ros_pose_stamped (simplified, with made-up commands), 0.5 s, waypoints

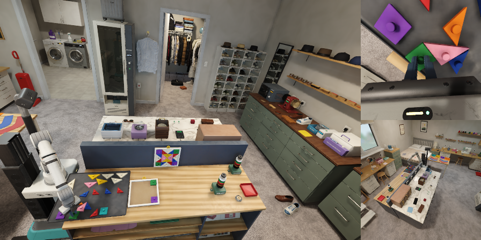R 329 -364 35, 1 0 -100, 63 78 0, 14. Base. Camera 801 -1061 1255, 20 83 -53, 98 -16 13
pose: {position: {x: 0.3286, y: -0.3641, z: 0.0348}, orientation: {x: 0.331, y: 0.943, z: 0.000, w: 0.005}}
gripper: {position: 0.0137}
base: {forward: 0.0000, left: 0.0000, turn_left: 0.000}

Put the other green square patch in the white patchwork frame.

pose: {position: {x: 0.3896, y: -0.3538, z: 0.0807}, orientation: {x: 0.311, y: 0.950, z: 0.000, w: 0.001}}
gripper: {position: 0.0002}
base: {forward: -0.0001, left: 0.0000, turn_left: 0.000}
